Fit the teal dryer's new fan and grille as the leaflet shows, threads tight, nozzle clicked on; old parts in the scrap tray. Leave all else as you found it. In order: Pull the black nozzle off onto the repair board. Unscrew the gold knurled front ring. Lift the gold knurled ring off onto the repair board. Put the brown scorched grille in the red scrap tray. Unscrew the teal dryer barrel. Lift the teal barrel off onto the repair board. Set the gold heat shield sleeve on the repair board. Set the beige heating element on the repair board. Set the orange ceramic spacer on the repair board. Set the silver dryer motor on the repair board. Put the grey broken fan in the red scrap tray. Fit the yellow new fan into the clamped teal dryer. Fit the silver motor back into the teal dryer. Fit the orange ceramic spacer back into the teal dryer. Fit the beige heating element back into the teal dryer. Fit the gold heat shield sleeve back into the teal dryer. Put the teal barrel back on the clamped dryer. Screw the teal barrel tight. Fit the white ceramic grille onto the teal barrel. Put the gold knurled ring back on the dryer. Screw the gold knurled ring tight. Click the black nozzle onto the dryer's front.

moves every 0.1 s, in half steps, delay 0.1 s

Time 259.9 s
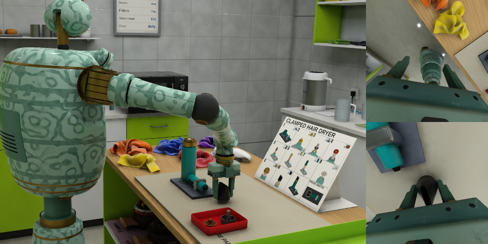C511 R540649655500600500592500538051e517559597 L415590756500600500585500447086e344537770

R489394515
R483392524
R476394534
R468400544e504452520
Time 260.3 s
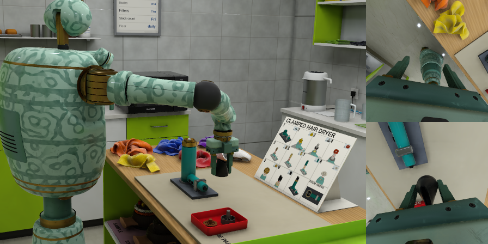C511 R537627659501600500592499538051e517549593 L415590756500600500585500447086e344537770

R460408556e504456537
R455420565e503462547
R450434574e501466559
R445446581500502500500
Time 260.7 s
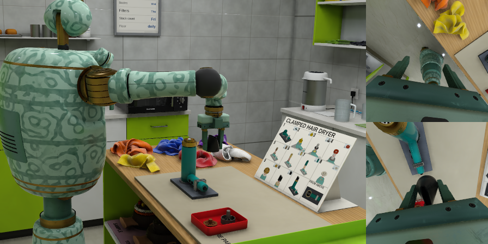C511 R528608672500600500592500538051e518540599 L415590756500600500585500447086e344537770

R439458587
R439472587
R443486582
R450498572
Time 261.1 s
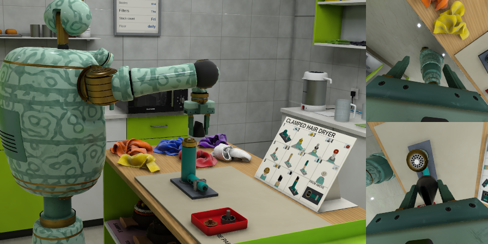C511 R515600690500600499593500538051e517535616 L415590756500600500585500447086e344537770

R464508549
R481512525
R492510510
R497504503
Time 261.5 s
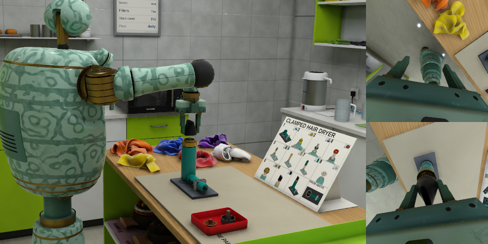C511 R508602700500600500593500538051e515536627 L415590756500600500585500447086e344537770

R497502501
hold
hold
hold
R500504500
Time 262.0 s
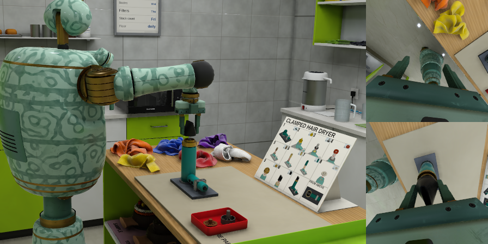C511 R508603700500600500593500538051e514537628 L415590756500600500585500447086e344537770

R499510502
R499516502
R500516500
R498510499
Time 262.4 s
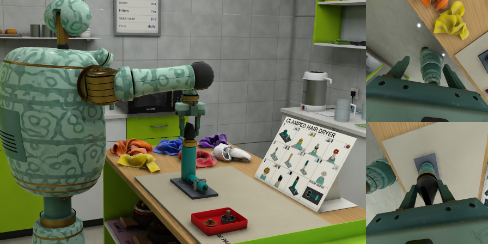C511 R508605701500600500593500538051e514538629 L415590756500600500585500447086e344537770

hold
hold
R501498498
hold
hold
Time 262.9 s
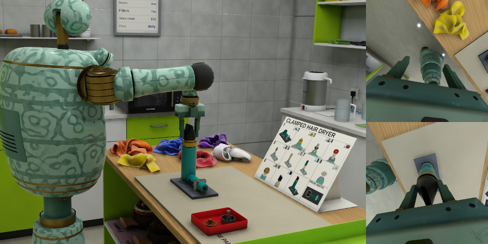C511 R508606700500600500593500538051e514539629 L415590756500600500585500447086e344537770

R498506499
R498514499
R500518500
R500522500
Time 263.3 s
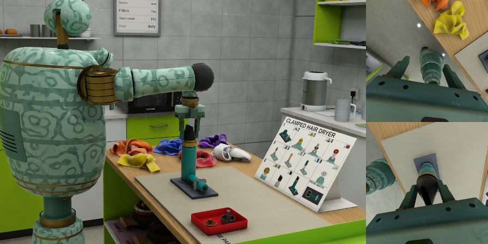C511 R508607700500600500593500537051e514539629 L415590756500600500585500447086e344537770

R499526502
R499530502
R499530502
hold
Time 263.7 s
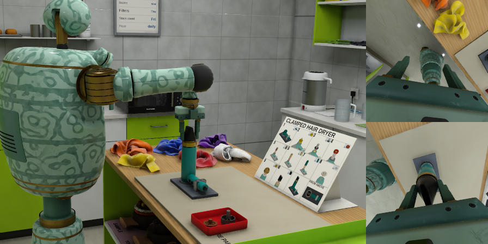C511 R508609700501600500593499537051e514540629 L414590755500600500585500447086e344537770

hold
R499516502
R499508502
R497500501
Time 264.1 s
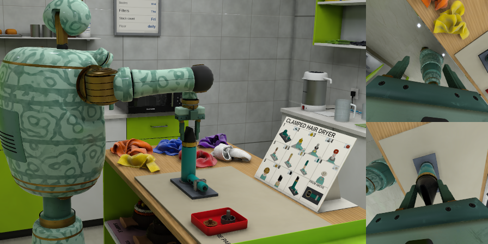C511 R508609700500600500593500537051e514540629 L414590755500600500585500447086e344537770

R497494501
R497492501
hold
hold
R499494502500500500514
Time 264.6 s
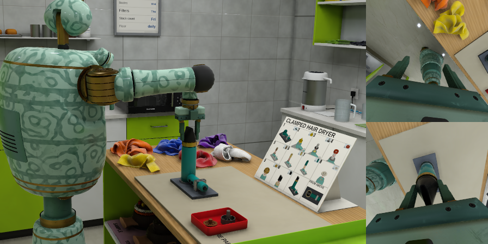C511 R508609700500600500593500537051e515540629 L415590756500600500585500447086e344537770

R499496502
R497498501
hold
hold
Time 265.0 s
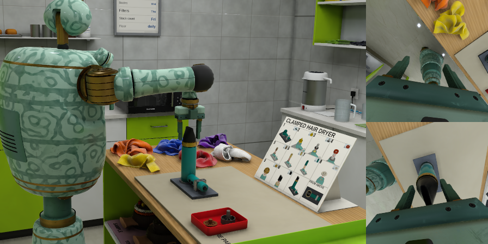C511 R508608701500600500593500537065e514540629 L415590756500600500585500447086e344537770

hold
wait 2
R500476500
R500452500
R498434499
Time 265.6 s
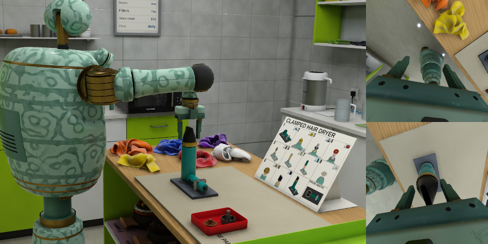C511 R508607701500600500593500537065e514539629 L415590756500600500585500447086e344537770

R497426497500500500515
R487430483
R472446465500500500519
R455464445
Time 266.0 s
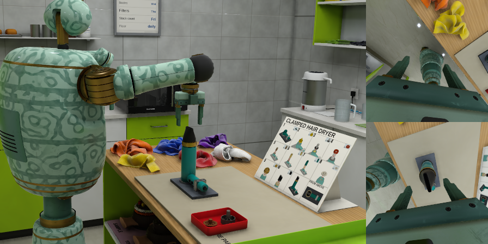C511 R507592699501600500593499537080e514530626 L415590756500600500585500447086e344537770

R445480433
R445496433497500501500
R454508444
R470512464
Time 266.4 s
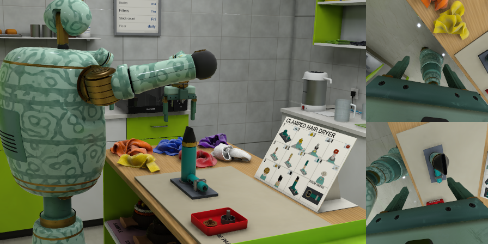C511 R497587686501600500593499537099e516528616 L415590756500600500585500447086e344537770

R483514482499500502500
R492510491
R498506495
hold
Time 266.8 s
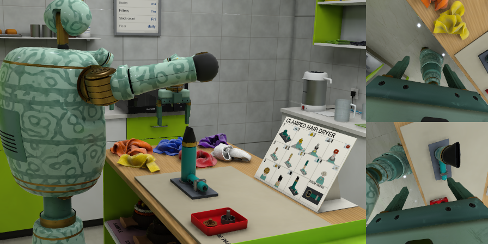C511 R492590681500600500593500537099e516529612 L415590756500600500585500447086e344537770

R498500499
hold
hold
hold
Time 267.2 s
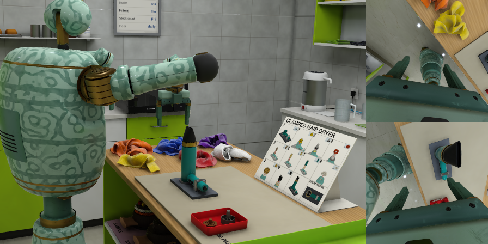C511 R492590681500600500593500537099e516529612 L415590756500600500585500447086e344537770

hold
hold
hold
hold
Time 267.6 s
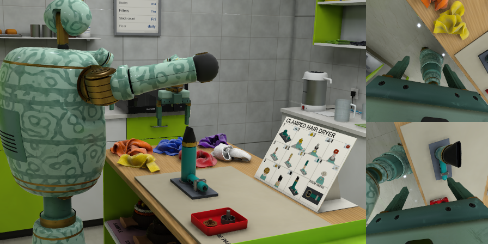C511 R492590681500600500593500537099e516529612 L415590756500600500585500447086e344537770

done
